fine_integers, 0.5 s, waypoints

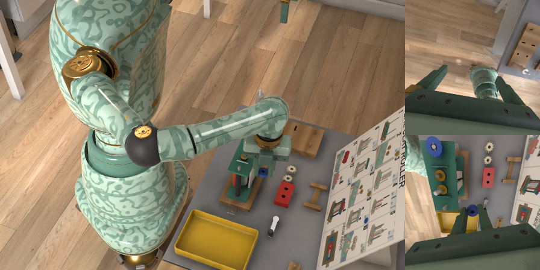R 584 -248 163, -2 -2 -100, 97 24 -2, 24. L 489 296 270, 0 0 -100, 0 -100 0, 110. Base. Camera 769 -1088 1280, -25 61 -75, 93 37 -2
58370,-24764,16308,-19312,-24738,356,2442,48947,29593,26981,31383,5,28,11000,0,0,0

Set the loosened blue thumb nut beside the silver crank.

62572,-24780,5270,-22493,-22125,213,1467,48916,29566,27013,31377,3,25,11000,-23,4,-2
